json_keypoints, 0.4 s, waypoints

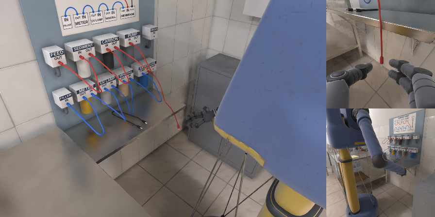R 601 -320 681, 62 63 -47, 70 -71 -3, 38, tips 0 -31 176, 15 30 178, -15 30 178. Base. Camera -124 678 1644, 58 -58 -57, -69 -73 4
{"arm": {"points": [526.7, -395.1, 737.3, 580.5, -299.0, 681.4, 621.4, -340.7, 679.6], "thumb": [0.0, -31.3, 176.3], "index": [15.2, 29.6, 177.8], "middle": [-15.2, 29.8, 177.6]}, "base": [0.0, 0.0, 0.000]}

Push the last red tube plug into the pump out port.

{"arm": {"points": [562.2, -364.4, 706.5, 619.8, -271.4, 651.6, 654.8, -305.3, 652.5], "thumb": [0.0, -26.7, 175.8], "index": [15.2, 26.7, 177.7], "middle": [-15.2, 26.2, 177.5]}}
